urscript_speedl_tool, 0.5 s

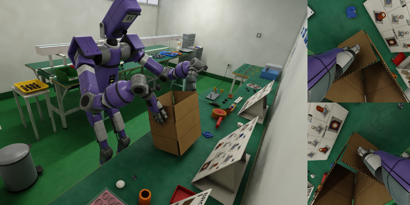R 98 418 800, 66 20 72, 0 96 -27, 30, tips 55 104 74, 27 144 96, 5 155 100, -17 145 97. L 223 419 954, -60 20 -78, -27 -96 -5, 30, tips 55 -103 75, 27 -143 97, 4 -154 102, -18 -144 98. Base. Camera 1522, 4 46 89, 100 -8 0

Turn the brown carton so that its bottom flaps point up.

speedl(in_tool([-0.009, 0.015, -0.020, 0.00, -0.04, 0.23]), a=5) # right
rq_move(187) # right
set_thumb([0.000, 0.000, 0.000]) # right
set_index([-0.001, -0.004, 0.004]) # right
set_middle([-0.001, -0.001, 0.002]) # right
set_ring([0.000, 0.000, 0.000]) # right
speedl(in_tool([-0.008, -0.007, 0.022, 0.00, -0.05, -0.24]), a=5) # left
rq_move(183) # left
set_thumb([0.000, 0.000, 0.000]) # left
set_index([0.000, 0.000, 0.000]) # left
set_middle([-0.001, 0.002, 0.001]) # left
set_ring([0.001, 0.001, 0.000]) # left
set_base([0.000, 0.000, 0.000])
